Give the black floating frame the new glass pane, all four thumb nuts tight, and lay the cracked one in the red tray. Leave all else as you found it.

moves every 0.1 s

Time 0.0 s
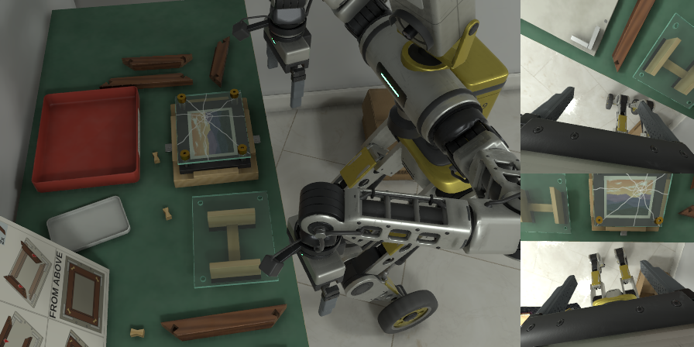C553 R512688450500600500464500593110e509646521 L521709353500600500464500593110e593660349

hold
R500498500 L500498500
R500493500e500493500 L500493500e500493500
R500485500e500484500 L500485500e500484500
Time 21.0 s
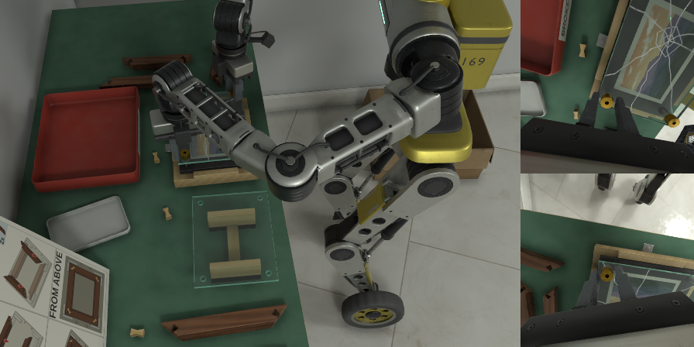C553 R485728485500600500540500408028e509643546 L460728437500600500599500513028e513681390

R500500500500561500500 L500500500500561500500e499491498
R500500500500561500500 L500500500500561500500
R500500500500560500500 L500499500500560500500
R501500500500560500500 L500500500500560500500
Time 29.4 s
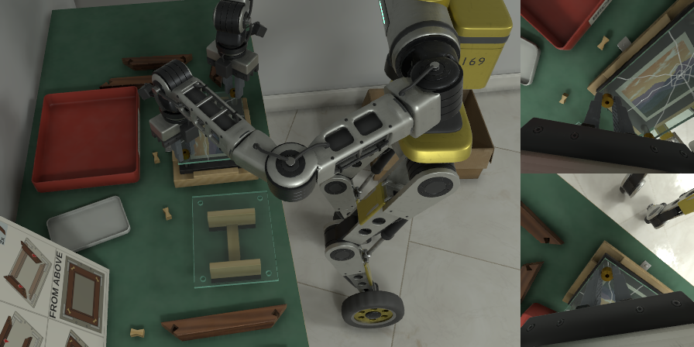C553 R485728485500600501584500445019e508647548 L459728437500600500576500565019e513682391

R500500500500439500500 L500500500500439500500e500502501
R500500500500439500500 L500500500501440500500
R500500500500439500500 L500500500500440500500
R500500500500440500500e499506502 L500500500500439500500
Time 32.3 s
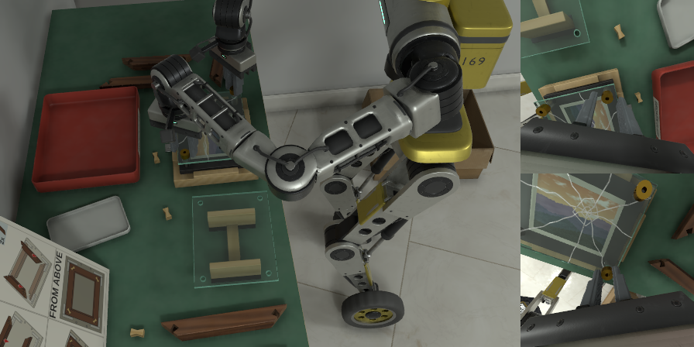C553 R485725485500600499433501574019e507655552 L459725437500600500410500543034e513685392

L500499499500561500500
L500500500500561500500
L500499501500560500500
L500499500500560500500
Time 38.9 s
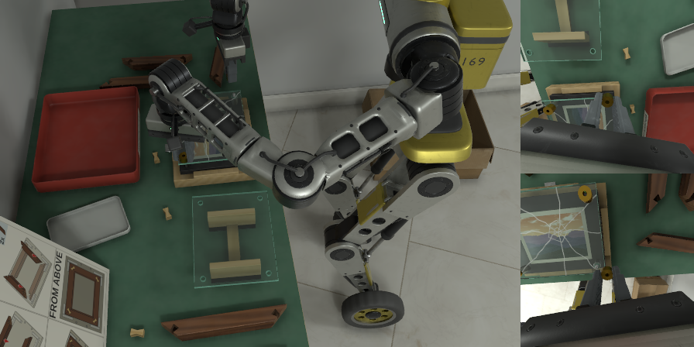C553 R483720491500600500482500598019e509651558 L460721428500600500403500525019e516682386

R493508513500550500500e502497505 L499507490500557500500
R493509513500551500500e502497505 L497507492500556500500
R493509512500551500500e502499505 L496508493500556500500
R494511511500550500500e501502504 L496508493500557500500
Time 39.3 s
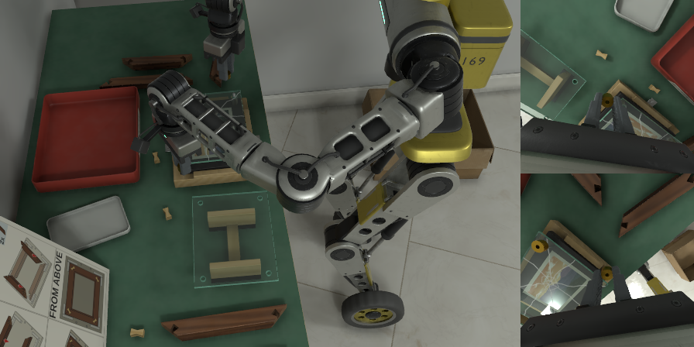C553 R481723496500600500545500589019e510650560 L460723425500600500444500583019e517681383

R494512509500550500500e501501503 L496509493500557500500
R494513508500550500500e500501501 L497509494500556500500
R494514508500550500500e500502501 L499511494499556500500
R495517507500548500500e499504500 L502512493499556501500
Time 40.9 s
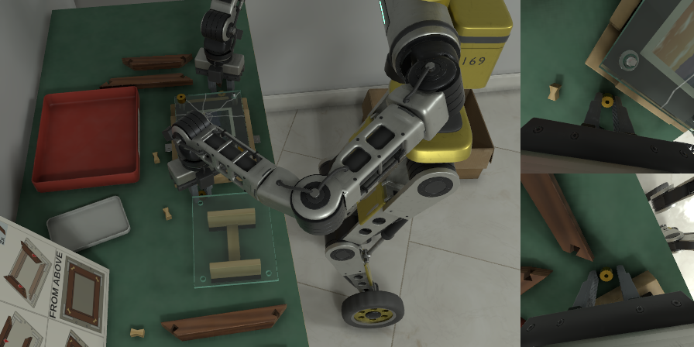C553 R476746501500600500597500475034e508659558 L468745422500600500586500550019e524687377

hold
hold
hold
hold
R500495501 L498495499
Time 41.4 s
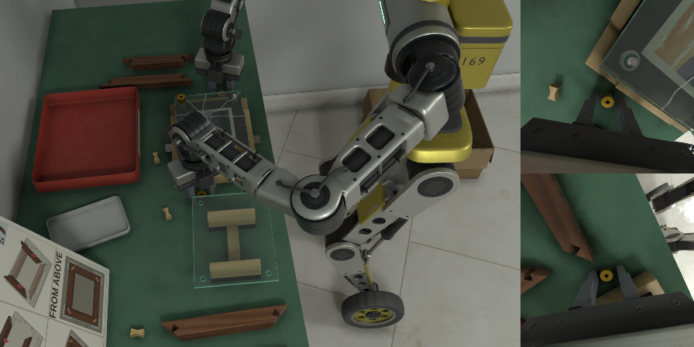C553 R476746501500600500597500475034e508659558 L468746421500600500586500550034e524687377

R499489502 L494489498
R499476505500502500500 L484476494500501500500
R498466509500506500500 L474465490500505500500
R494466508500518500500 L473463491500516501500
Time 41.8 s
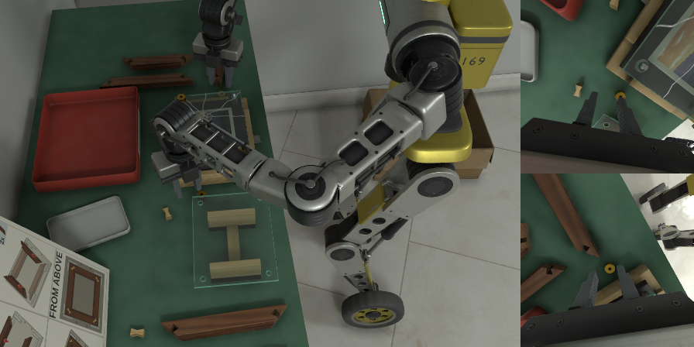C553 R476734503499600500595500468034e510654561 L460734418500600500589500545034e521683379

R491472504500531499500 L480469496500529500500
R488480498500544499500e501486493 L493478502500542500500
R486485492500553500500e498487485 L505484508500551500500
R486488488500557500500e497490482 L518489513500556500500
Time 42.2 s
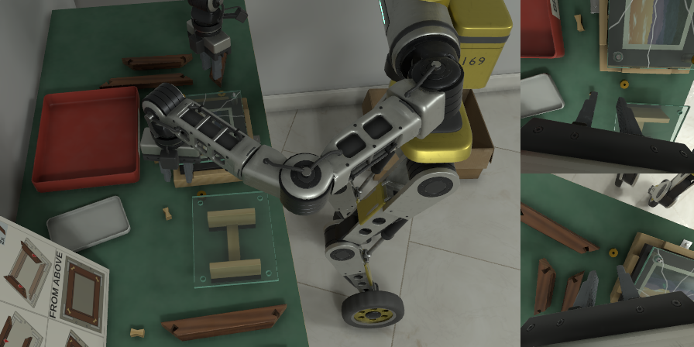C553 R470726502500600500554500416034e510648559 L459725420500600500598500483034e518678381

R487489485500558500500e496492479 L526490516500557500500
R487491483500558500500e496493477 L531492519500557500500
R487492482500558500500 L534493520500557500500
R487493481500559500500 L534495520500557500500
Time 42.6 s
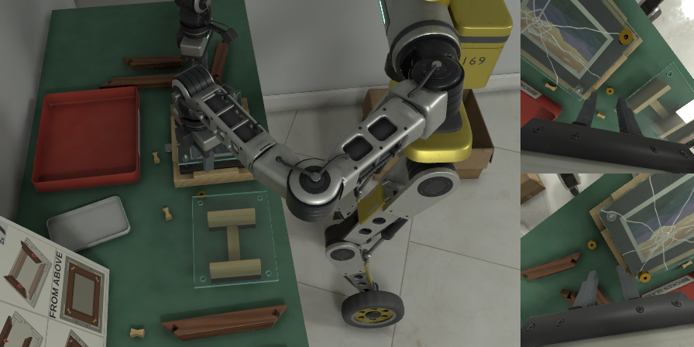C553 R465722495500600500471500404034e508645549 L472722428500600500552500415034e521677377

R487494481500559500500 L533495520500557500500
R487495482500558500500 L531495519500556500500
R487495483500558500500 L528495519500556499500
R487495483500558500500 L524496518500555499500
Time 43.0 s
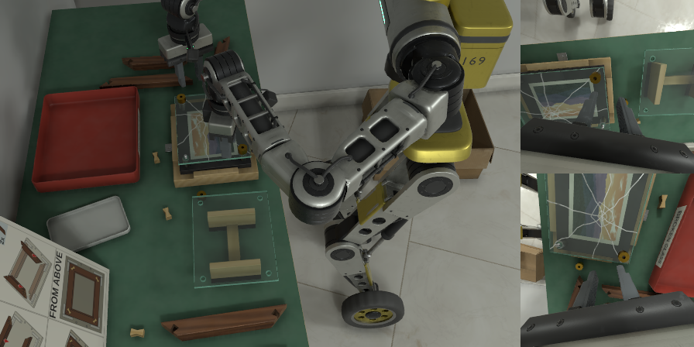C553 R459720487500600500409500459034e507645538 L485720436500600500472500404034e523676376

R487496484500558500500 L520497516500553500500
R488498486500553500500 L515501512500542500500e497497503
R490500489500545500500 L510505509500528499500
R493505493500530500500 L505507505500515499500
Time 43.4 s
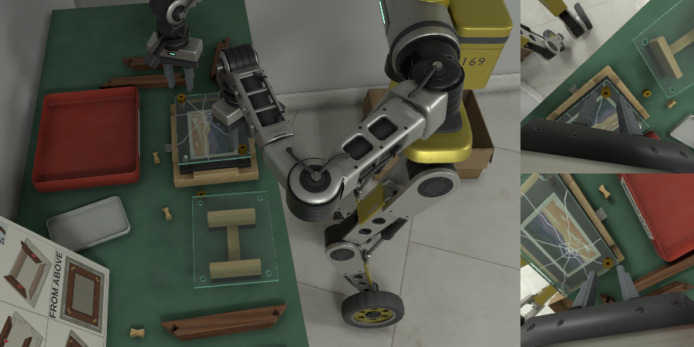C553 R454719481500600500405500530034e507646528 L491721441500600500426500432034e521676377

R496509496500516500500 L502507502
R499508498500506500500 L500504501
hold
R500501500
R500501500
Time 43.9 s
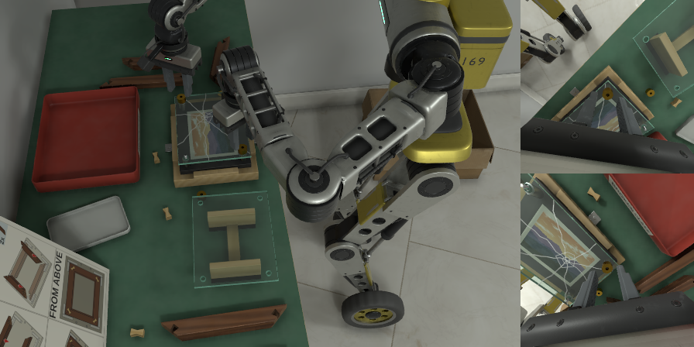C553 R454722481500600500408500538034e507649526 L491722441500600500425500434034e521677377

hold
hold
R500502500500501500500 L500503500
R500506500500502500500e501499497 L500506500
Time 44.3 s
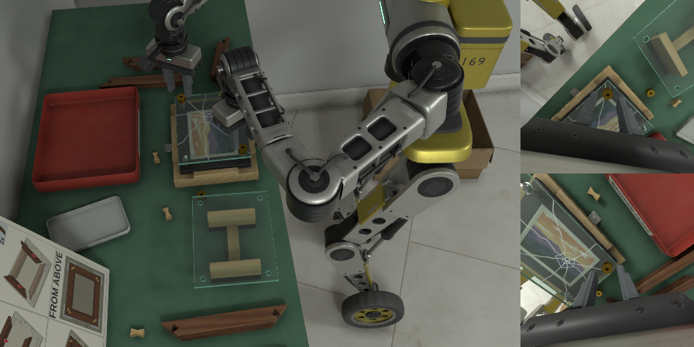C553 R454722481500600500408500538034e507649526 L491722441500600500425500434034e521677377

R500512500500504500500e500502496 L500512499500501500500
R501515500500506501500e499504499 L499516499500501501500
R501513500500505500500 L500513500
R500508500500503500466 L500508500500500500466
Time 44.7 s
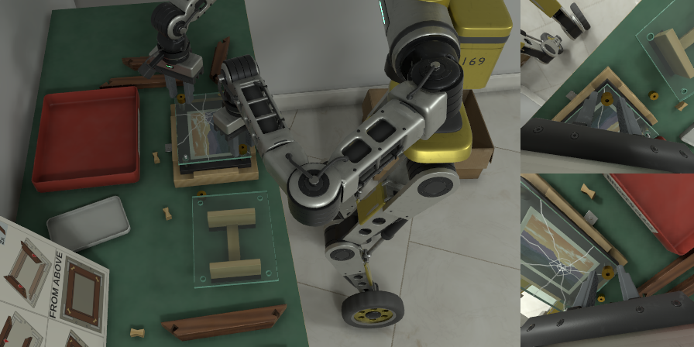C553 R454727481500600500410500544034e507650525 L491727441500600500425500434034e522679377

L500504500
hold
hold
R500501500500496500500 L500501500500496500500
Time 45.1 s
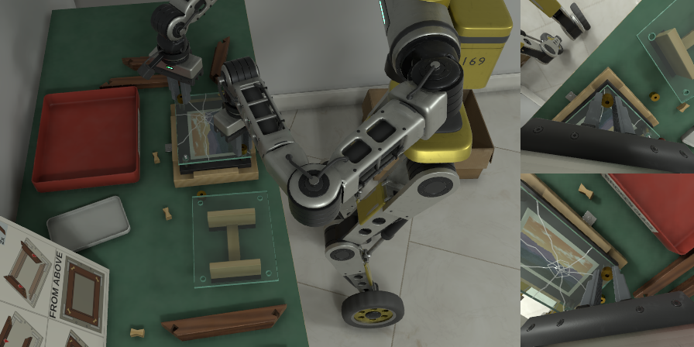C553 R454728481500600500411500546019e507651525 L491728441500600500425500434019e522680377

R500501500500476500500 L500501500500476500500
R500501500500454500500e497509507 L500501500500454500500
R500501500500443500500 L500501500500443500500
R500501500500441500500 L500501500500441500500
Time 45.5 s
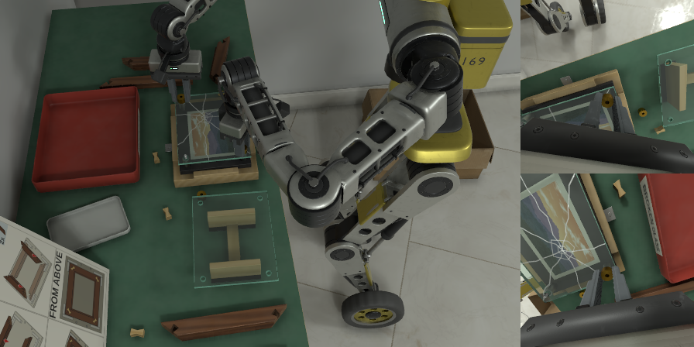C553 R454728481500600500400500493019e506653527 L491728441500600500470500405019e522681377

R500501500500441501500 L500501500500441500500
R500501500500441501500 L500501500500441500500
R500501500500441500500 L500501500500441500500e500502501
R500501500500441500500 L500501500500441500500
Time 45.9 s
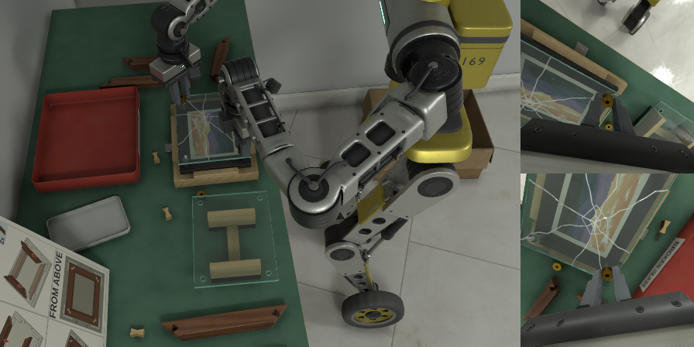C553 R454728481500600500432500426019e505656529 L491728441500600500543500410019e523683377

R500501500500441500500 L500501500500441500500
R500501500500441500500 L500501500500441500500
R500501500500441500500 L500501500500441500500
R501501500500442500500 L500501500500441500500
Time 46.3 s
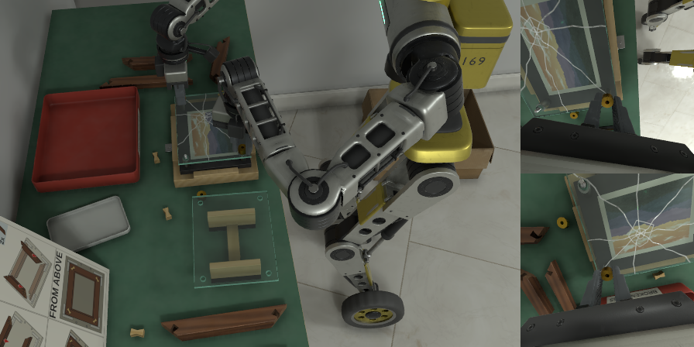C553 R454728481500600500523500403019e505658530 L491728441500600500599500484019e523685378

R501501500500442500500 L500501500500441500500
R501501500500441500500 L500501500500441500500
R500501500500441500500 L500501500500441500500e500503501
R500501500500441500500 L500501500500441500500
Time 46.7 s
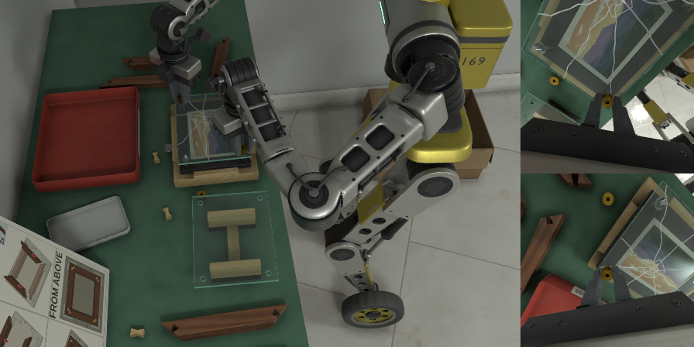C553 R454728481500600500583500444019e505660530 L491728441501600500583500556019e523687378

R500501500500441500500 L500501500500441500500
R500501500500441500500 L500501500500441500500e501498498
R500501500500442500500 L500501500500441500500
R500501500500442500500 L500501500500441500500e500499500
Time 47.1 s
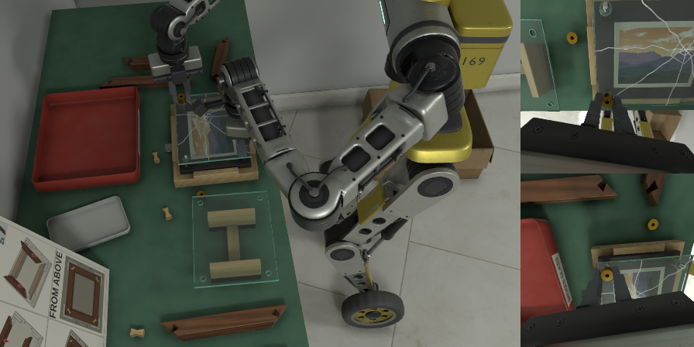C553 R454728481500600500593499537019e504661531 L491728441500600500500500600019e523687378

R500501500500441500500 L500501500500441500500
R500501500500441500500 L500501500500442500500
R500501500500441500500 L500501500500442500500e500498499
R500501500500441500500 L500501500500441500500
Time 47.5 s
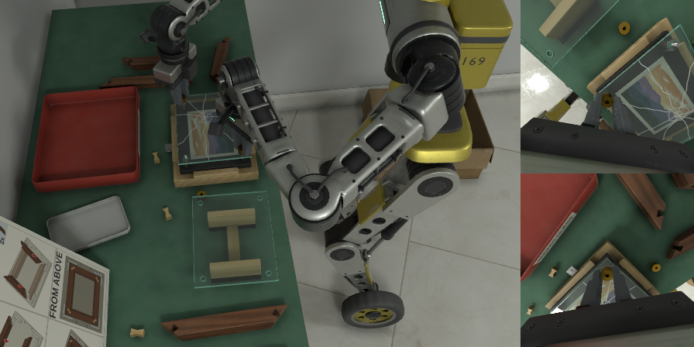C553 R454728481500600500532499595019e504663531 L491728441500600500424500566019e523688378

R500501500500441500500 L500501500500441500500e500500500
R500501500500446500510 L500501500500445500510
R500501500500466500509 L500501500500465500509
R500501500500487500500
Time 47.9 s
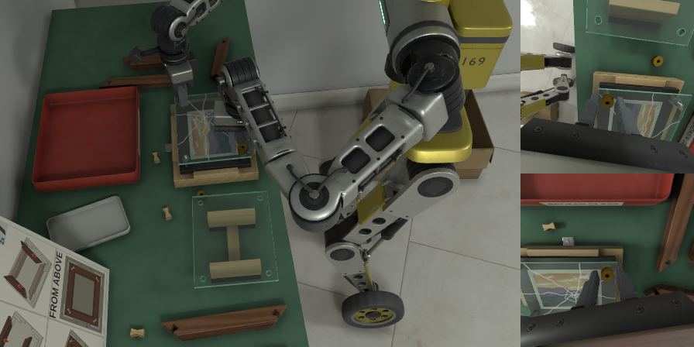C553 R454728481500600500462500592028e504664531 L491729441500600500400500499028e523688379

hold
R500500500500504500500 L500499500500504500500
R500500500500525500500 L500499500500525500500
R500500500500547500500e501493499 L500500500500547500500
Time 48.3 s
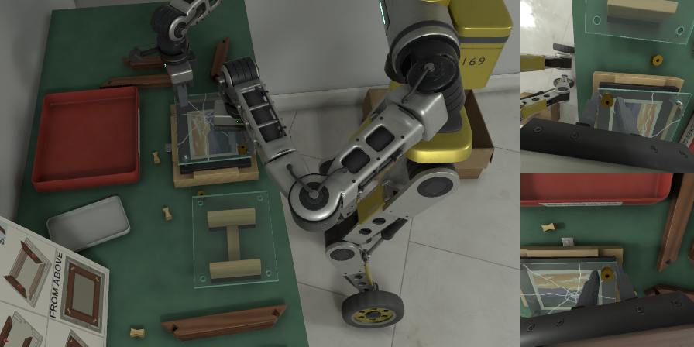C553 R454728481500600500466500594028e504664531 L491728441500600500400500503028e523688379

R500499500500558500500 L500500500500558500500
R500499500500561500500 L499500500500560500500
R500500500500561500500 L500500500500561500500
R500500500500561500500 L500500500500561500500e499492498
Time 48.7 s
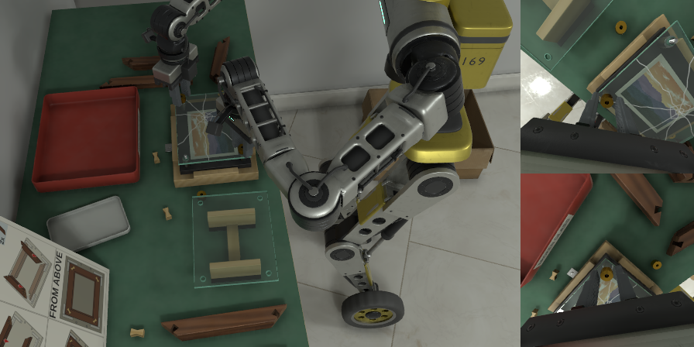C553 R454728481501600500557499582028e504662531 L491728441500600500445500583028e523686378

R500500500500561500500 L500500500500561500500
R499500500500560500500 L500500500500561500500
R500500500500560500500 L500500500500561500500
R500500500500561500500 L500500500500560500500
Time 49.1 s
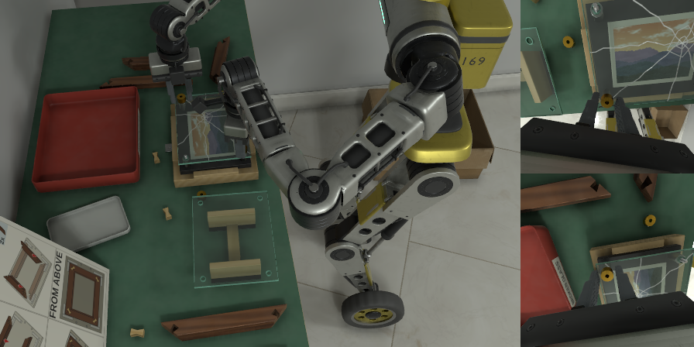C553 R454728481501600500600499508028e504661530 L491728441500600500530500595028e523684377

R500500500500561500500 L500500500500560500500
R500500500500561500500 L500500500500561500500e499493499
R500500500500561500500 L500500500500561500500
R500500500500560500500 L500500500500561500500
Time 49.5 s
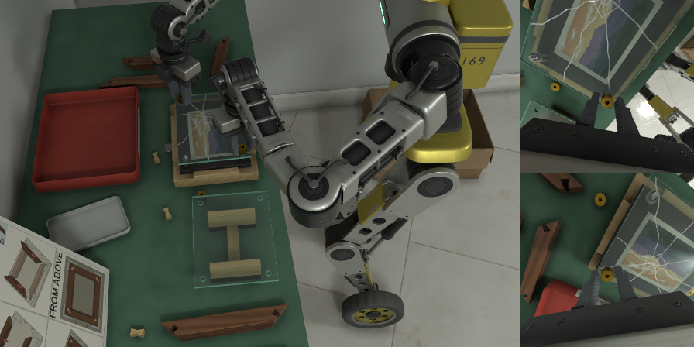C553 R454728481500600500568499427028e505659530 L491728441501600500593499536028e522681377

R500500500500560500500 L500500500500561501500
R500500500500561500500 L500500500500561501500
R500500500500561500500e500494496 L500500500499560500500
R500500500500561500500 L500500500499560500500e499494499
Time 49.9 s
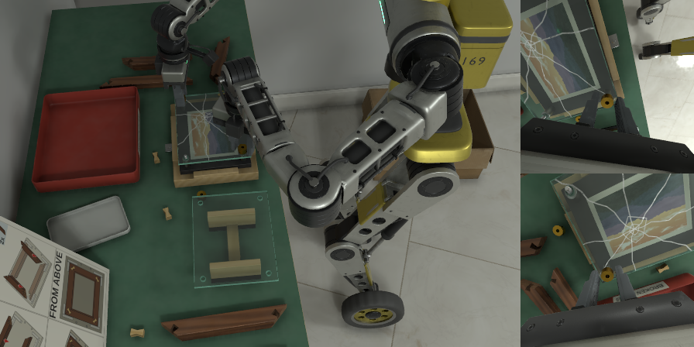C553 R454728481500600499497499400028e505657530 L491728441500600500592500460028e522680377

R500500500500561500500 L500500500500561500500
R500500500500560500500 L500500500500561500500
R500500500500560500500 L500501500500561500500
R500500500500561500500 L500500500500560500500
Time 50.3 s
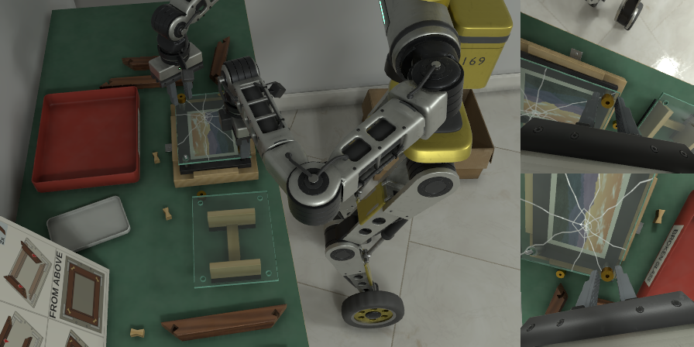C553 R454728481499600500414499448028e505655529 L491729441500600500516500401028e522678377

R500500500500561500500 L500500500500560500500
R500500500500557499472 L500500500500557500472e499494500
R500500500500536499500 L500500500500536500500
R500500500500513500500 L500500500500514500500
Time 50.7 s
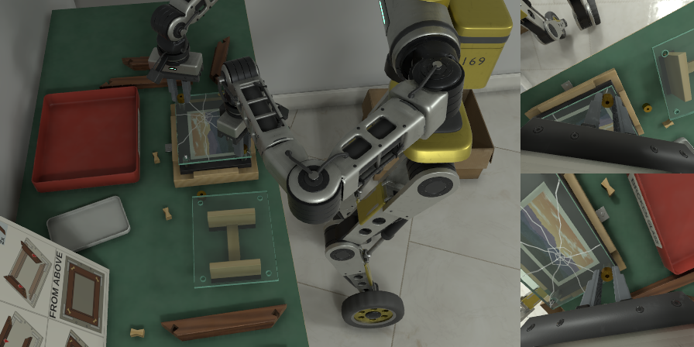C553 R454728481500600500402500521019e506654527 L491729441500600500445500417019e522677376

L500500500
hold
hold
R500500500500475500500 L500500500500475500500
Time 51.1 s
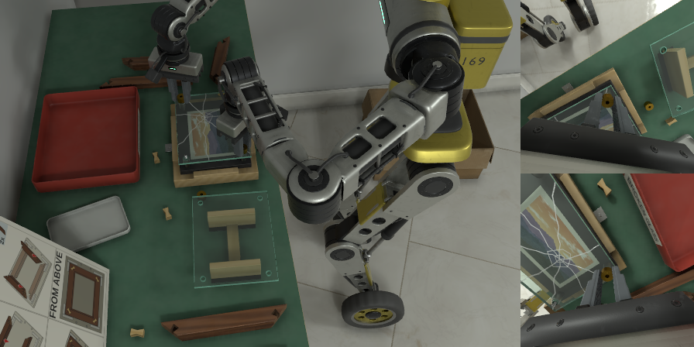C553 R454728481500600500402500519019e506654527 L491729441500600500445500416019e522677376

R500500500500451500500e500501502 L500500500500450500500
R500500500500440500500 L500500500500440500500
R500500500500439500500 L500500500500439500500
R500500500500439500500 L500500500500439500500
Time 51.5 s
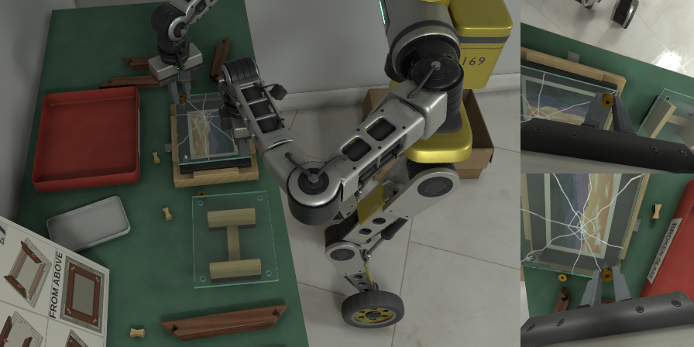C553 R454728481500600500416500446019e505655528 L491729441500600500519500402019e522678377

R500500500500440500500 L500500500500439500500e500501500
R500500500500440500500 L500500500500439500500
R500500500500439500500 L500500500500439500500
R500500500500439500500 L500500500500440501500
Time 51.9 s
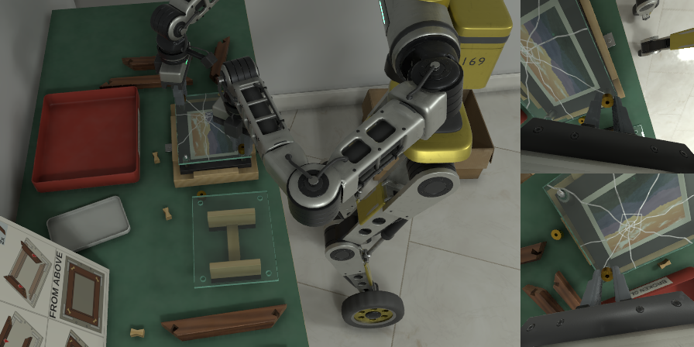C553 R454728481500600500500500400019e505658530 L491728441500600500593499463019e522680377

R500500500500439500500 L500500500500440501500
R500500500500439500500 L500500500500439500500
R500500500500439500500 L499500501501439500500e500502501
R500500500500440500500 L499500501501439500500
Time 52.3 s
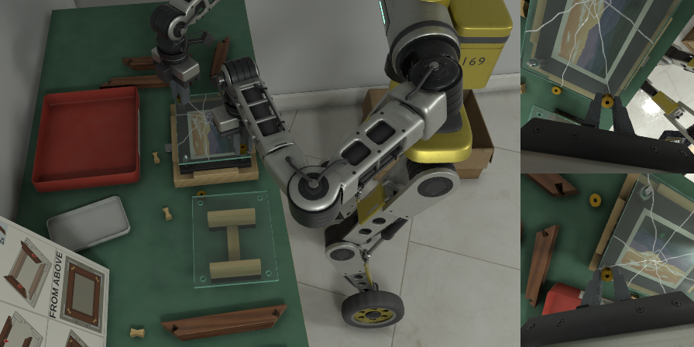C553 R454728481500600500578500437019e505660530 L491728441501600500587500549019e522681377

R500500500500440500500 L499500500500439501500
R500500500500439500500 L499500500500439501500
R500500500500439500500 L499499500500439500500
R500500500500439500500 L499500500500439500500e501504500
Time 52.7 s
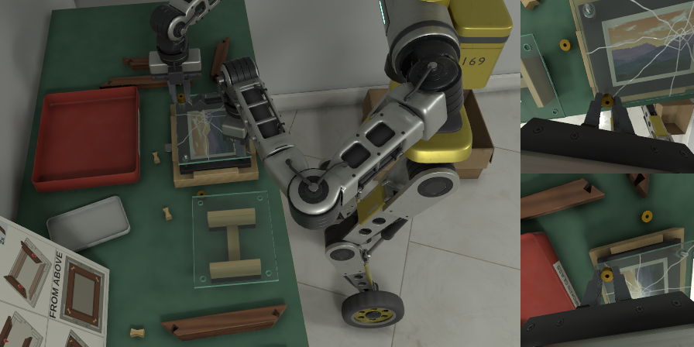C553 R454728481500600500598499521019e504661531 L491728441501600500517500599019e523684378

R500500500500439500500 L499500501500440501500
R500500500500439500500 L500500501500440501500
R500500500500440500500 L500500500500439501500
R500500500500440500500e500499501 L500499500500439500500e500503501
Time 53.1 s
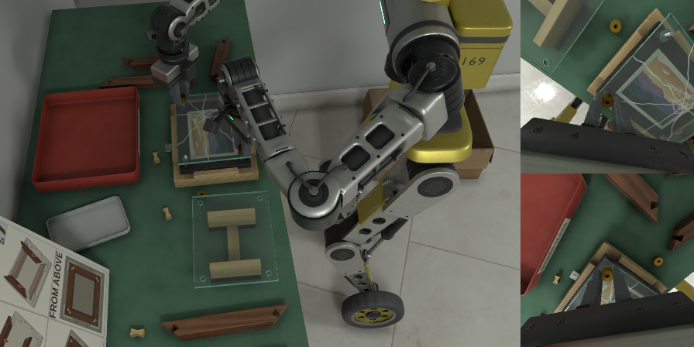C553 R454728481500600500545500589019e504663531 L491728441500600500434500575019e523686378

R500500500500439500500 L500499500501439500500
R500500500500439500500 L500500500501439500500
R500500500500443500510 L500500500500443500510
R500500500500464500509 L500500500500464500509
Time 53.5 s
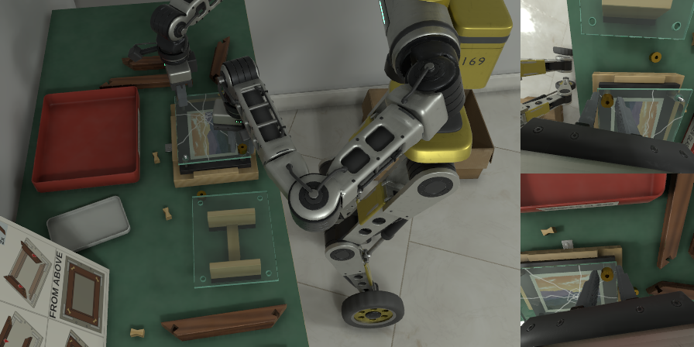C553 R454728481500600500464500593029e504663531 L491728441500600500400500502029e523688379

R500500500500490500500 L500500500500491500500
R500500500500522500500 L500500500500523500500
R500500500500547500500 L500500500500547500500e499492497
R500499500500559500500 L500500500500558500500
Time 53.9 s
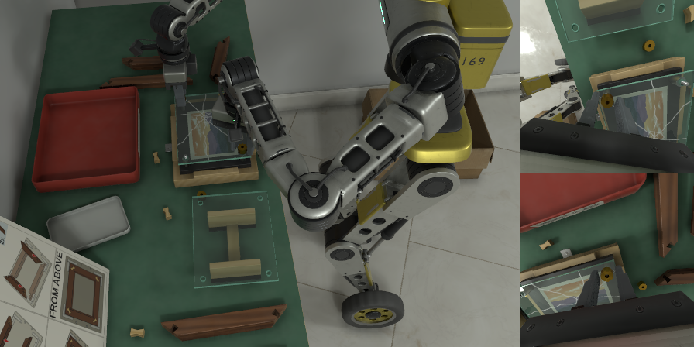C553 R454728481500600500504499600028e504663531 L491728441500600500409500541028e523687378

R500500500500561500500 L500500500500561500500
R500500500500561500500 L500500500500561500500
R500500500500561500500e500495498 L500500500500561500500
R500500500500561500500 L500500500500561500500
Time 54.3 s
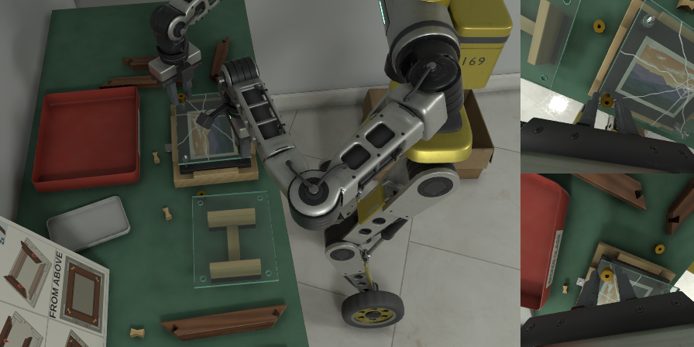C553 R454728481501600500574499568028e504662531 L491728441500600500465500594028e523685378

R500500500500561500500 L500500500500561500500
R500500500500560501500 L500500500500560500500
R500500500500560501500 L500500500500560500500
R500500500500561500500 L500500500500561500500e498492500
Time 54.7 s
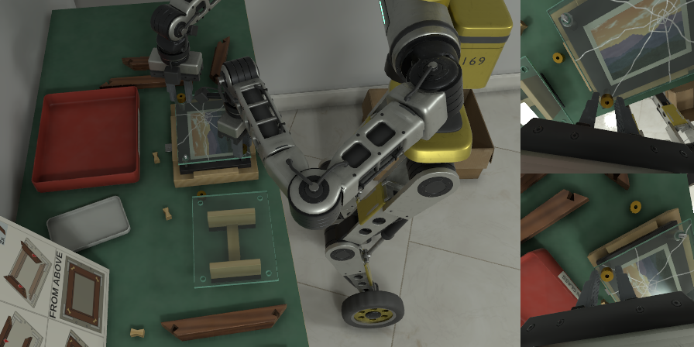C553 R454728481500600500597500475028e504660531 L491728441500600500560500580028e523683377

R500500500500561500500 L500500500500561500500
R500500500500561500500 L500500500500561500500
R501500500499561500500e500492499 L500500500500561500500
R500499500499560500500 L500499500499560500500
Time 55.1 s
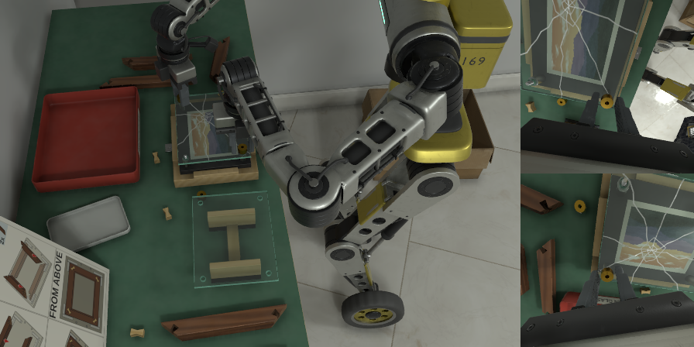C553 R454728481500600500541500409028e505659530 L491728441500600500600500504028e522681377

R500499500500560500500 L500500500500560501500
R500500500500561500500 L500500500500561500500
R500500500500561500500 L500500499500561500500
R500500500500561500500 L500500500500561500500
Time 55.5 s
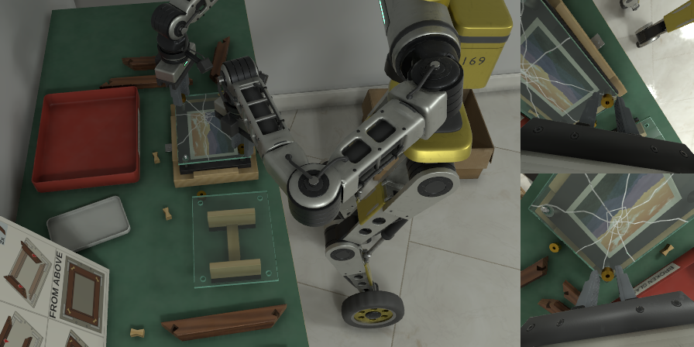C553 R454728481500600500455499411028e505656530 L491728441500600500566500425028e522680377

R500500499500561500500 L500500500500561500500e499493499
R500500499500560500500 L500500500500560500500
R500500500500560499500 L500500500500560500500
R500500501500561500500 L500500500500561500500
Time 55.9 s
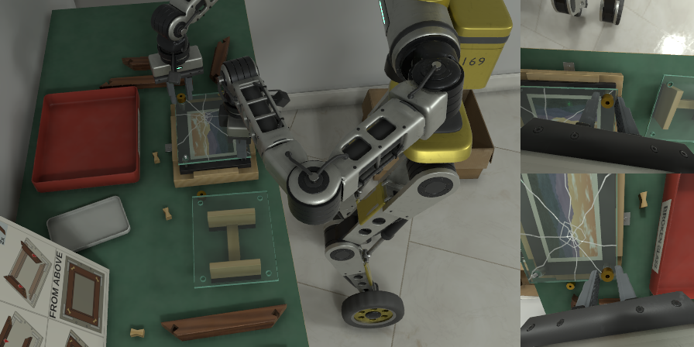C553 R454728481500600500405500468028e505655528 L491728441500600500494500400028e522677377

R500500501500557500472 L500500500500557501472
R500500500500536500500 L500500500500536500500
L500500500500513500500
R500500499500502500500 L500500500500502500500
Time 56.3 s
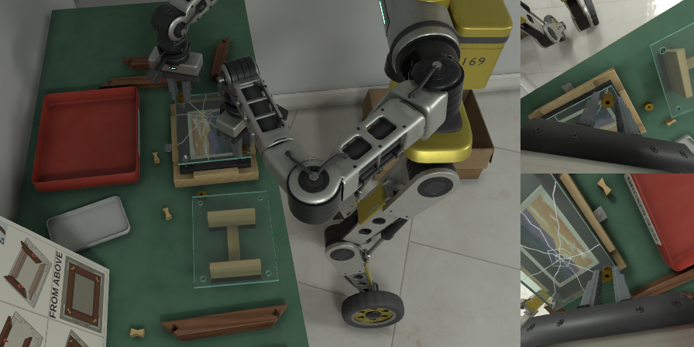C553 R454728481500600500403500522019e506654527 L491728441500600500443500418028e522677376

L500500500
hold
R500500500500496500500 L500500500500496500500
R500500500500475500500 L500500500500475500500
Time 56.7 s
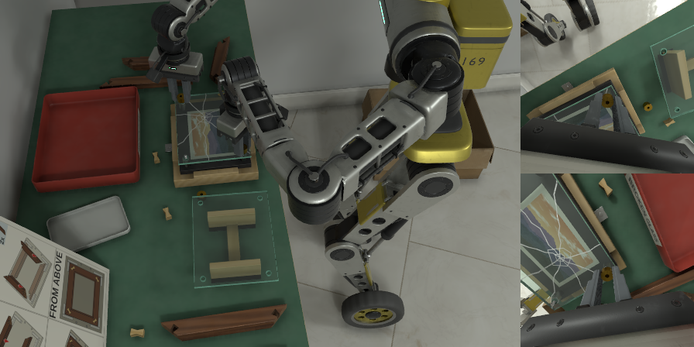C553 R454728481499600500401499517019e506654528 L491728441500600500448500414019e522677376

R500500499500452500500 L500500500500453500500e500500500
R500500499500441500500 L500500500500442500500
R500500499500440500500 L500500500500440500500
R500500500500440500500 L500500500500439500500
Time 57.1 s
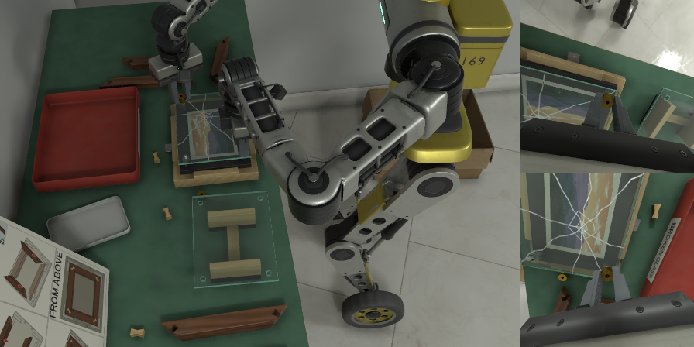C553 R454728481499600500422499437019e505656529 L491728441500600500529500404019e522678377

R500500500500439500500e499503501 L500500500500439500500
R501500500500439500500 L500500500500439500500
R501500500500439500500 L500500500500439500500e500501500
R501500500500439500500 L500500501500439501500
